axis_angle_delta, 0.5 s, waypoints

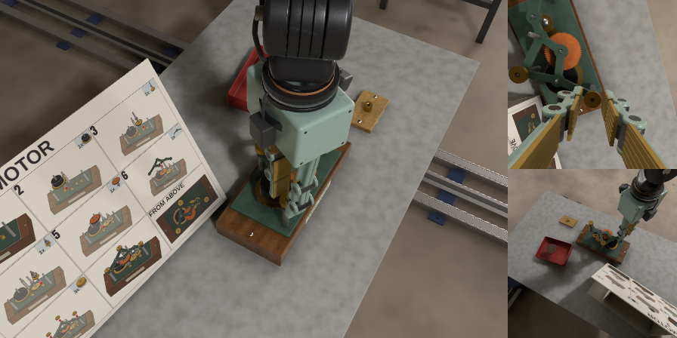R 899 393 144, 0 0 -100, 47 88 0, 32. Camera 1309 573 834, -50 -30 -81, -51 86 0

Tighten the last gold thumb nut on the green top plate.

position: 0.0 0.0 0.1; rotation: 0.00 0.01 1.00 38.6; gripper: 2.0
